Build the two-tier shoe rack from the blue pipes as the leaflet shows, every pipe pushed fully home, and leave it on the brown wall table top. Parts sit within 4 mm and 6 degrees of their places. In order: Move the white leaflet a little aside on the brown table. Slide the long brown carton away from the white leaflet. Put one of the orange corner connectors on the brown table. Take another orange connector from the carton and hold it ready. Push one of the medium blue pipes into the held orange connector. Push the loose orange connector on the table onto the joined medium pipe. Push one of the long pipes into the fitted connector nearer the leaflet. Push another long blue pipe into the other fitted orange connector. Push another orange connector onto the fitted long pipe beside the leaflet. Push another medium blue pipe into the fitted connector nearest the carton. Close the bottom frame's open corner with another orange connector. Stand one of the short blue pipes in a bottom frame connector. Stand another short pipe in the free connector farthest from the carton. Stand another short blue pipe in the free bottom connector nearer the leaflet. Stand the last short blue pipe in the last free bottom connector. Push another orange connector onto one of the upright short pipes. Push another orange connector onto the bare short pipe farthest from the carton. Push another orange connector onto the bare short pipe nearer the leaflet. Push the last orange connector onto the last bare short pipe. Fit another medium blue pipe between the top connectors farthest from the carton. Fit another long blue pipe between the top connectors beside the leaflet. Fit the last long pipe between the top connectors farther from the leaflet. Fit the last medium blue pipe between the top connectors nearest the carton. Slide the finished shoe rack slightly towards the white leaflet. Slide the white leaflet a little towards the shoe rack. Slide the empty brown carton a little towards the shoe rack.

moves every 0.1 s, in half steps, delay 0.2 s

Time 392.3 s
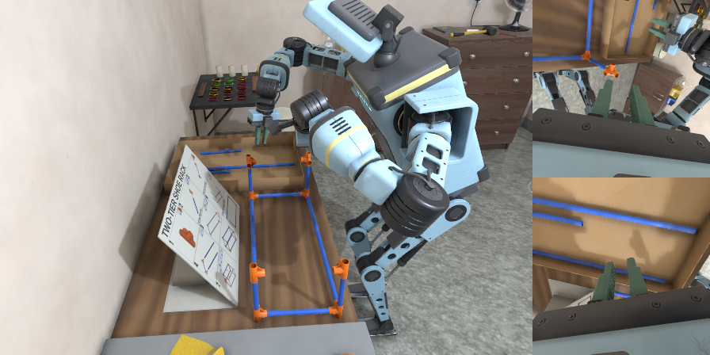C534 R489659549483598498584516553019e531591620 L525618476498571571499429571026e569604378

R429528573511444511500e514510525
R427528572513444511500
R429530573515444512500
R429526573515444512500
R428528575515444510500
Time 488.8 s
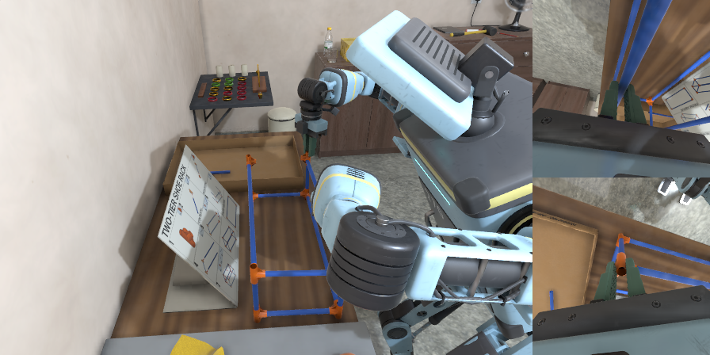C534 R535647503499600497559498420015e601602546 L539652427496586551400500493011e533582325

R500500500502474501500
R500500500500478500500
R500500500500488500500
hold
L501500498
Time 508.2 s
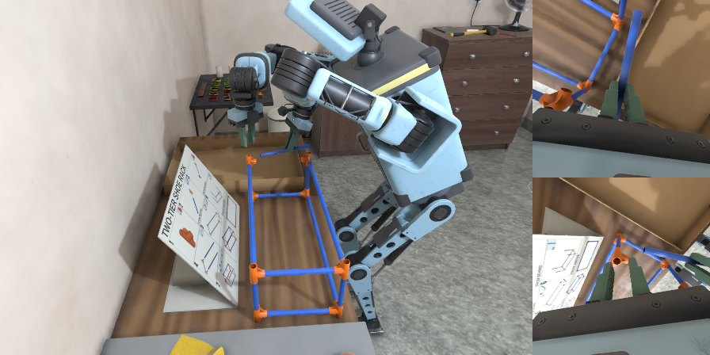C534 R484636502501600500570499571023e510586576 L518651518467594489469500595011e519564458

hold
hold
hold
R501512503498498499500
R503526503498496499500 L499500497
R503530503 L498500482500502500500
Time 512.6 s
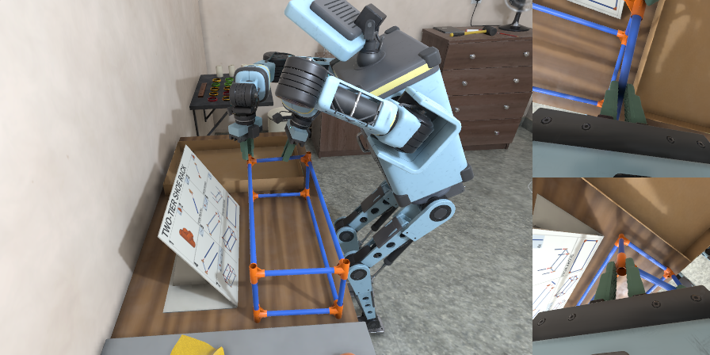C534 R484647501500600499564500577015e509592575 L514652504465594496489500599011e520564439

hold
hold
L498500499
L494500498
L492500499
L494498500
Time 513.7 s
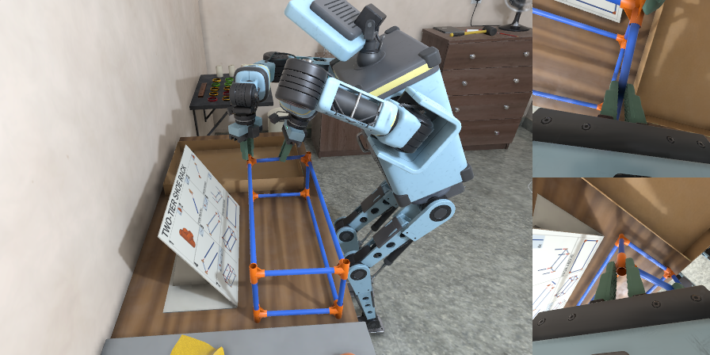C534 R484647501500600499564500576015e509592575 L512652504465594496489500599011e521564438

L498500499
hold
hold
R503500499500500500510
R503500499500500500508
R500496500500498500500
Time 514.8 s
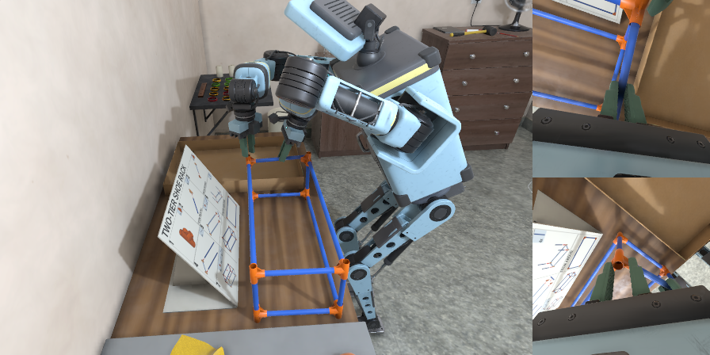C534 R485643501503600500561498580023e509590574 L512652503465594496489500599011e521563438

R533494502491442462500
R533498502487444461500e502512473
R533500502485448462500e503502475
R525514501487460472500e505502482
R514528501490476481500e501512487
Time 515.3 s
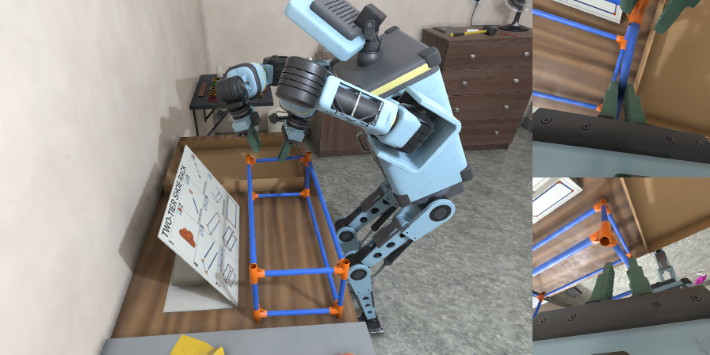C534 R494639502539592504506493600023e510594567 L512652504465594496489500599011e521563438

R506520500495488492500e501516498
Re500508500
R500500500500500500500
hold
hold
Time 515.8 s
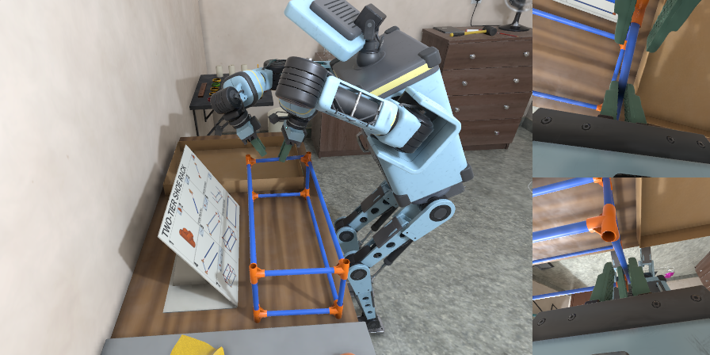C534 R497643502549587506489500599023e510596566 L512651504465594496489500599011e521563438

hold
hold
hold
hold
R498520499
R496538499500498500500
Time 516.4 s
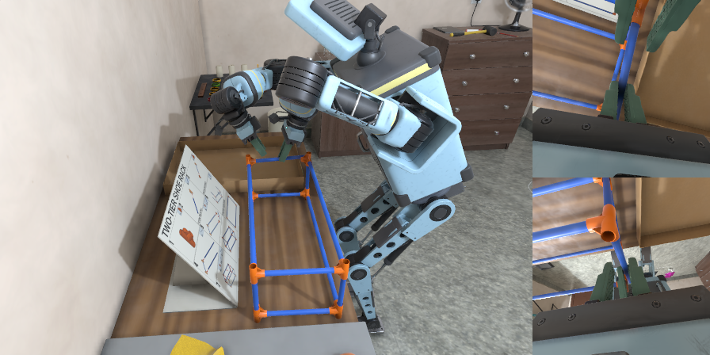C534 R497643502550587506489500599023e510597566 L512652504465594496489500599011e521563438

R498542499
R500534500
R500518500
R500506500
hold
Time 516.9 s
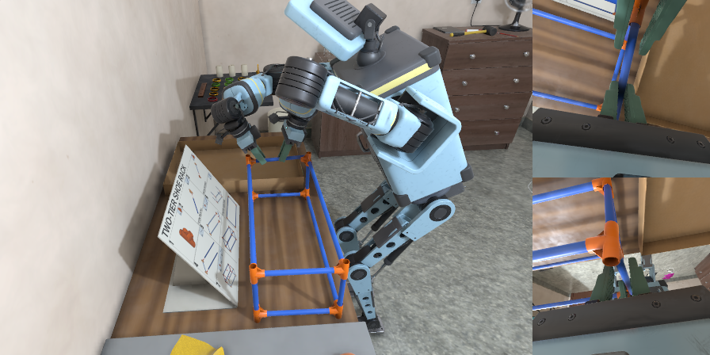C534 R497652502550587506488500599023e510601565 L512652504465594496489500599011e521563438

R500500500500500500477
hold
hold
hold
hold
hold
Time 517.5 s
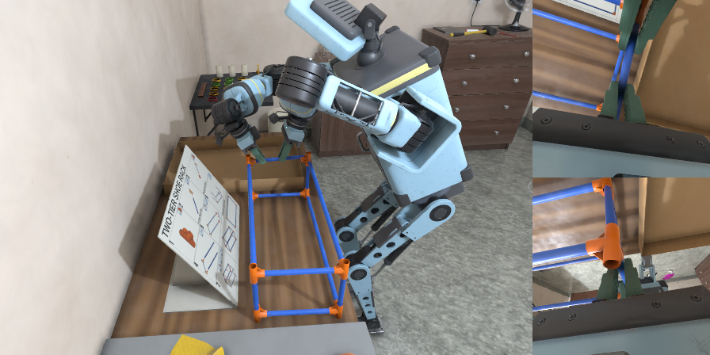C534 R497652502550587506488500599011e510601565 L512652504465594496489500599011e521563438

L500500500500500500511
hold
hold
hold
L500488500
L500464500
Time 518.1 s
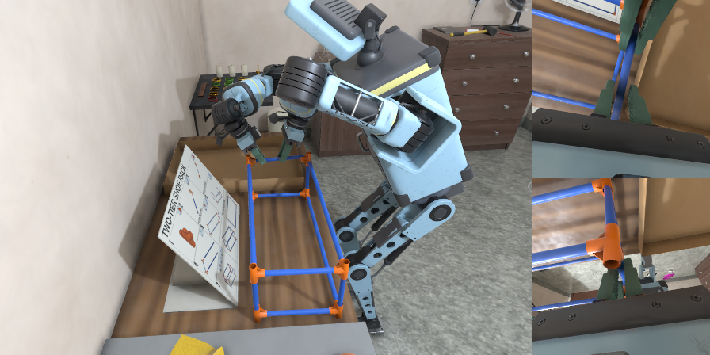C534 R497652502550587506488500599011e510601565 L512652504465594496489500599022e521563438

L500442500
L500430500
L500426500e516486474
L501426498e510498474
L501444498e505502481
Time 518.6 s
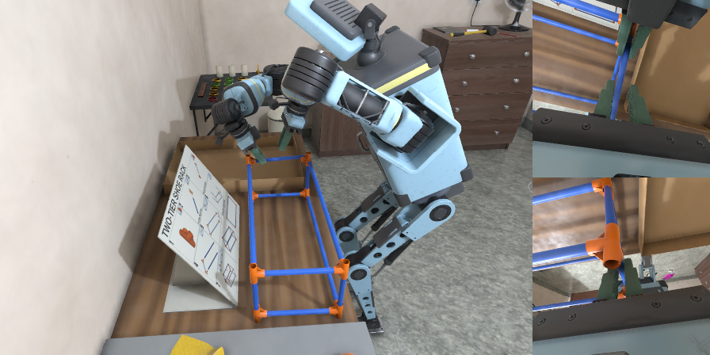C534 R497652502550587506488500599011e510601565 L512636504465594497489500599022e525558433

L500474500
hold
hold
L500500500
R499500502
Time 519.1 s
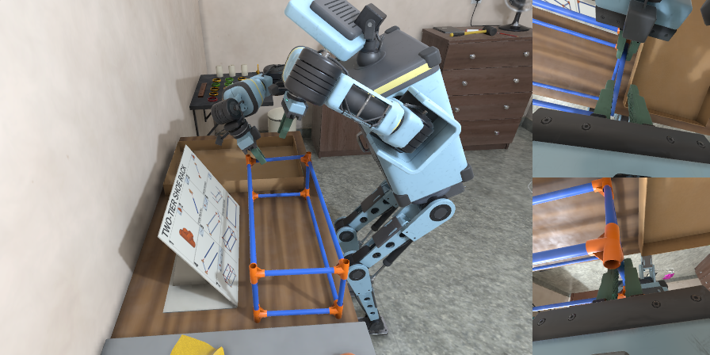C534 R497652502550587506488500599011e510601565 L512629503465594496489500599022e526558431

R499500504 B499501500
R497500507 B499503500
R496500509 B498505500
R493500512 B497507500
R492500516 B496509500
R491500518 B496510500
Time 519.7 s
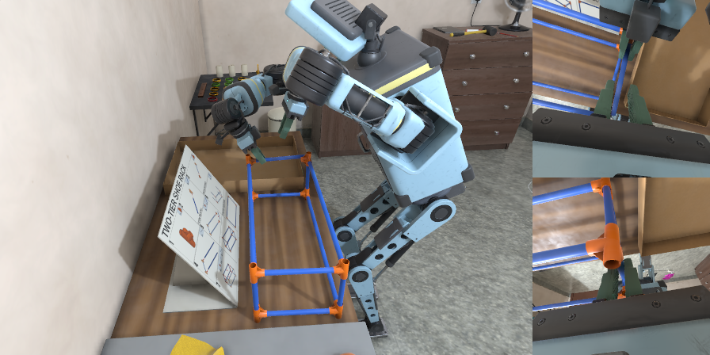C534 R497652502550587506488500599011e510601565 L512628502465594496489500599022e527558430

R490500520 B495511500
R489500522 B494512500
R489500524 B494513500
R488500525 B494513500
R487500527 B494514500
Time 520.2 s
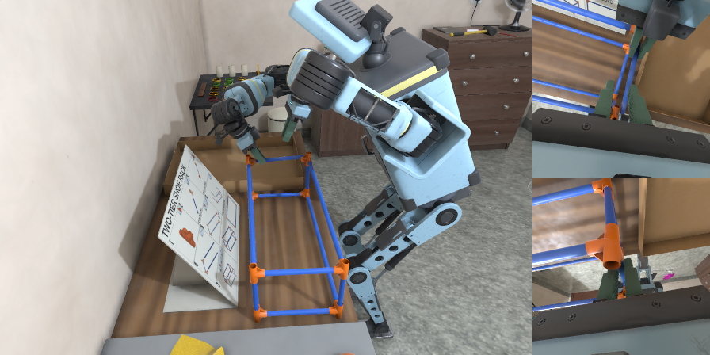C534 R497652502550587506488500599011e513601563 L515628496465594496489500599022e530558422

R487500527 B494514500
R485500527 B494514500
R485500527 B493514500
R488500525 B493514500
R490498526 B494514500
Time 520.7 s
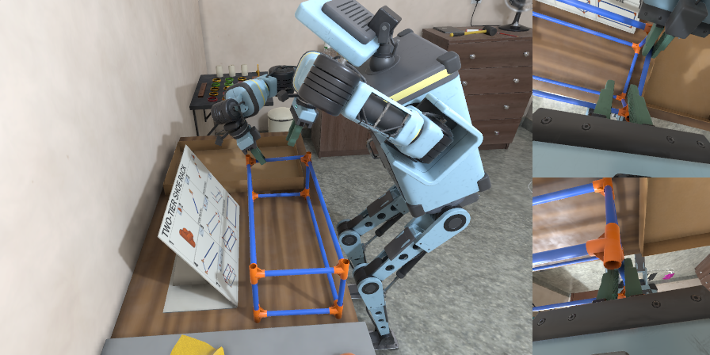C534 R497652501550587506488500599011e515601561 L518628489465594496489500599022e533558416

R489500524 B495513500
R488500521 B495512500
R489500522 B495510500
R491500518 B496509500
R494500515 B497508500
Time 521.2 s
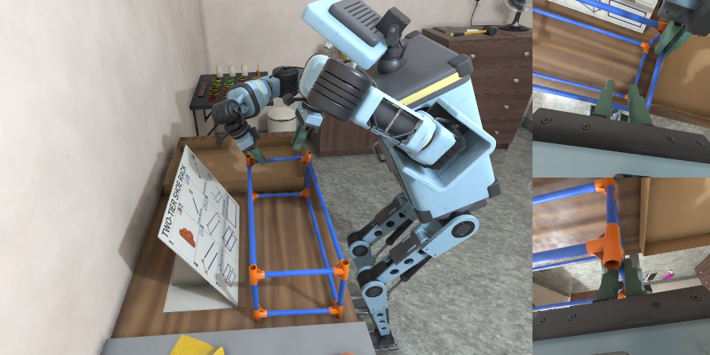C534 R497652501550587506488500599011e519601558 L522629481465594496489500599022e537558408

R494500510 B497506500
R495500509 B498505500
B499503500
R499500504
hold
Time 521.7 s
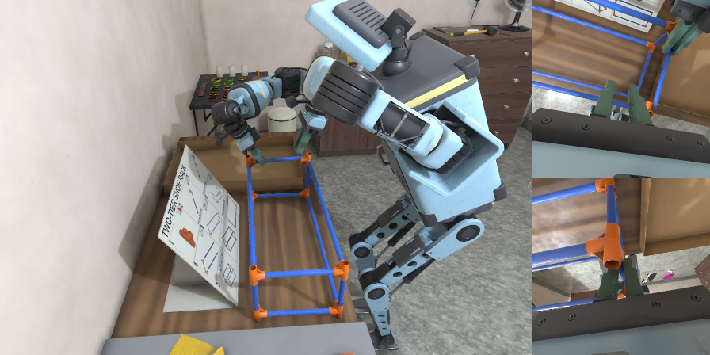C534 R497652500550587506488500599011e520601556 L524628477465594496489500599022e538558405

hold
hold
hold
L503502510510474497500
L505504519520446497500
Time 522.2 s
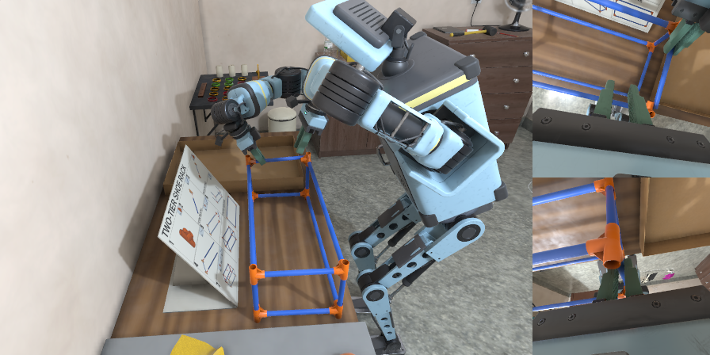C534 R497652501550587506488500599011e520601556 L523628477465594496489500599022e538558405

L507504522523436496500
L507504522523434496500e498492523
L507504522523432496500e501488524
L508506524523432496500
L508506524521432495500
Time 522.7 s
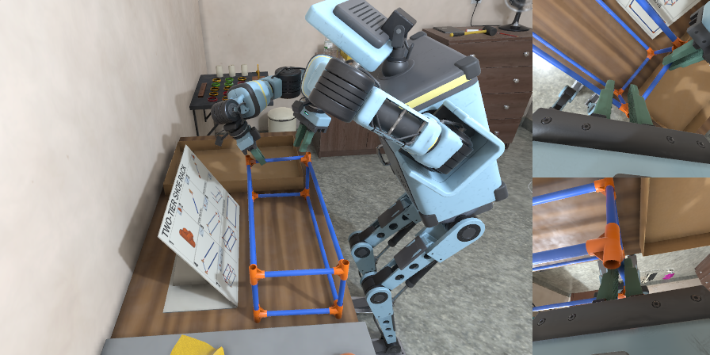C534 R497652501550587506488500599011e520601556 L525629482470595496441484579022e537557411

L506504524520432497500
L507504522520432497500e487514516
L508504523519432495500e486516514
L507506522517432494500
L506504524517430496500
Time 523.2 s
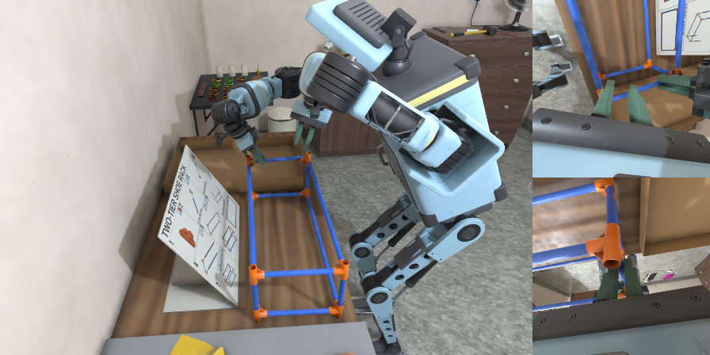C534 R497652501550587506488500599011e520601556 L527631488475597497407477529022e535557415

L508504524517430496500
L508504523515430495500
L507504522513430494500
L507504522512430496500e508486524
L508504523512430496500e510484525
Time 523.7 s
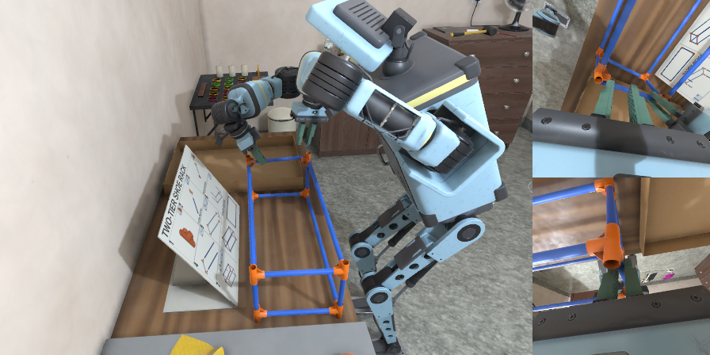C534 R497652501550587506488500599011e520601556 L529632495482598498409482462022e534557422

L508504524512430496500e504492523
L506504524513430494500e492512516
L507506522511430494500e490514515
L507506522508430495500
L506504524507430494500
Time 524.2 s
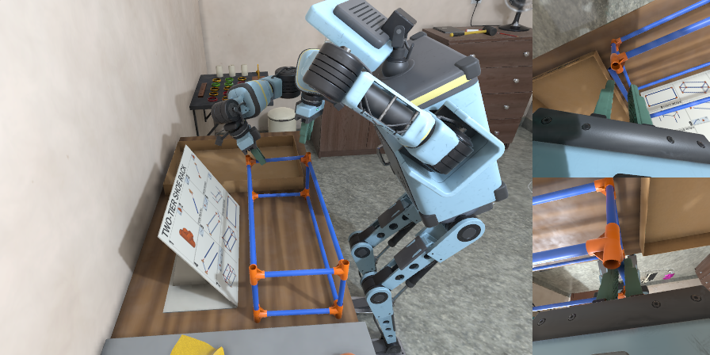C534 R497652501550587506488500599011e520601556 L531633502489599499459494409022e535557429

L508504523507430494500
L507502522507430494500
L507504522507430494500e497506518
L507506522504428495500e495510519
L508510523502428494500e503500525
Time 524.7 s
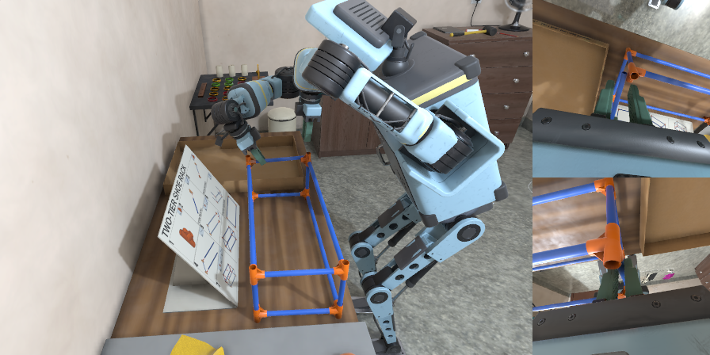C534 R497652501550587506488500599011e520601556 L533634508495600499525501403022e535556435

L507514522502434494500
L504528517502452494500
L503536510501472496500
L501528503501488498500
hold
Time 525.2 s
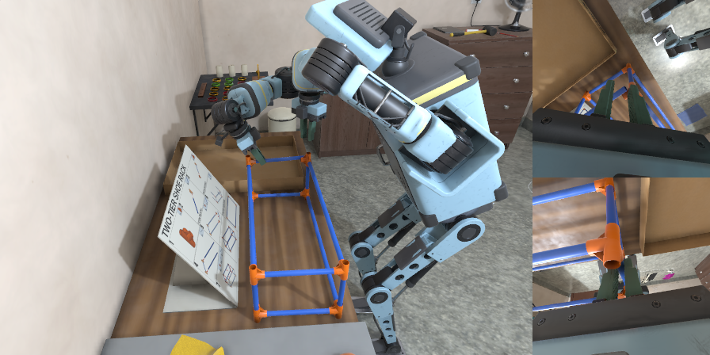C534 R497652501550587506488500599011e520601556 L535639513500600500573500432022e536557442

hold
hold
L502500477499498502500
L503502454499496502500
L501500447502496501500
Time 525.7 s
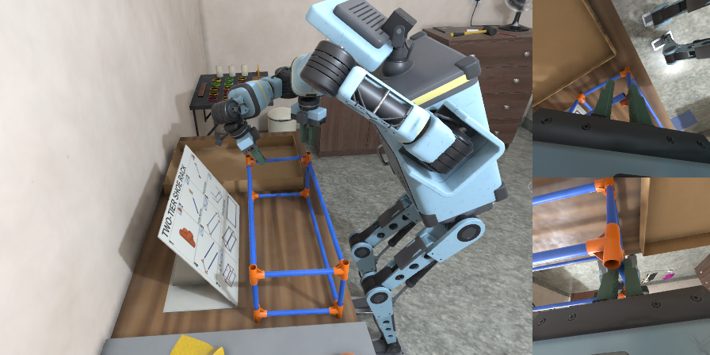C534 R497652501550587506488500599011e520601556 L535642513501600500575500434022e535557442

L502500451
L501502470
hold
hold
hold
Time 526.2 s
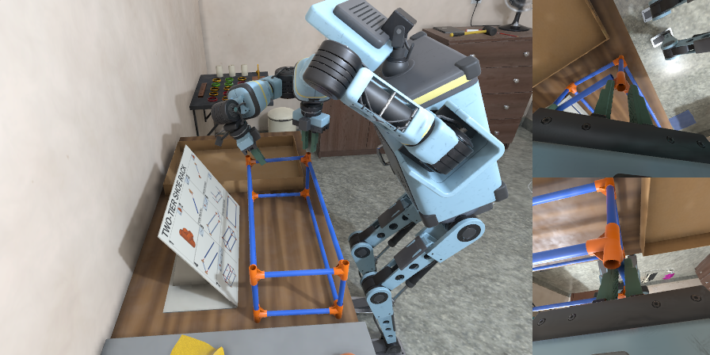C534 R497652501550587506488500599011e520601556 L535642502500600501577501436022e536555431

hold
L498510499498498499500
L498520499
L500524500
L500520500
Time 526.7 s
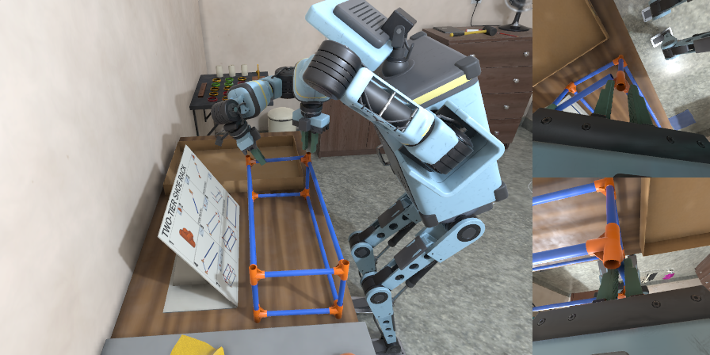C534 R497652501550587506488500599011e520601556 L535644502500600500577500437022e535556432

L500512500
hold
hold
L500500500500500500478
hold
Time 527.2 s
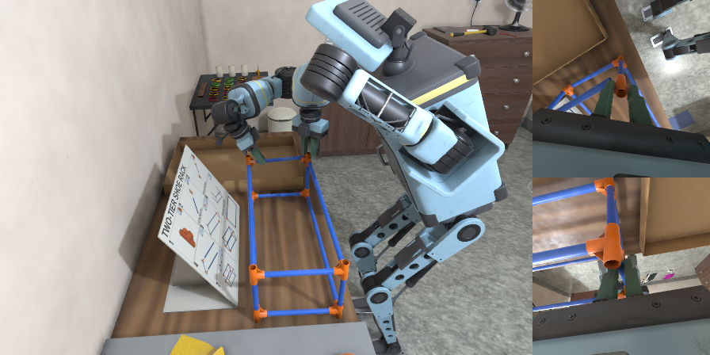C534 R497652501550587506488500599011e520601556 L535647502500600500577500437022e535557433

hold
hold
hold
hold
R498500499 L504500500499500502500
R496500500e500490496 L507500498500500504500
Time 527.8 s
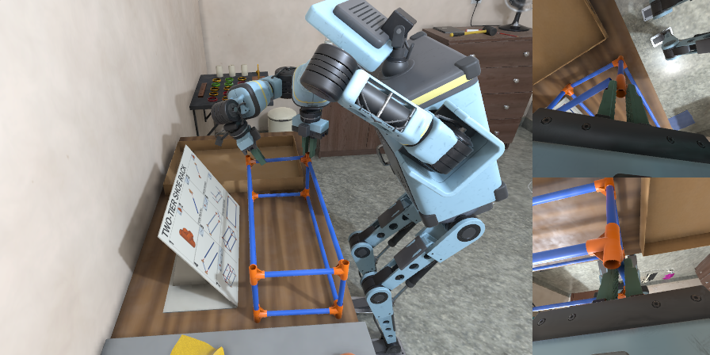C534 R497652501550587506488500599011e520601556 L535647502500600500577500437015e535557433

Re500486496 L508500501500500506500
R496500499 L508500501500498506500
R494500500 L513500501500500506500
R494500500500502500500 L515500499500500506500
R497500497500508500500 L510500502500500504500
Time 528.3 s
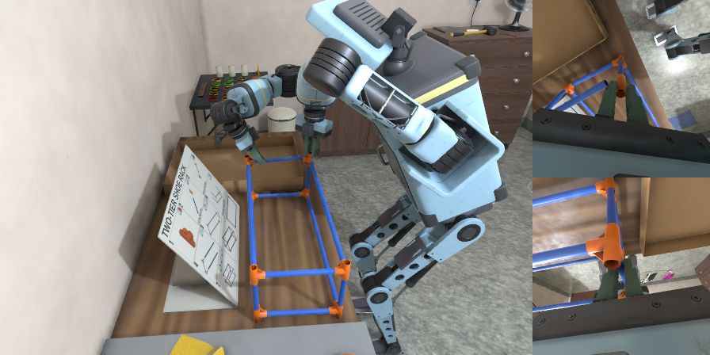C534 R496652500550587506488500599011e520600555 L537647502495600499578503437015e536555435

R500500496500514500500 L504500501499500502500
R501500498500512500500
hold
hold
hold
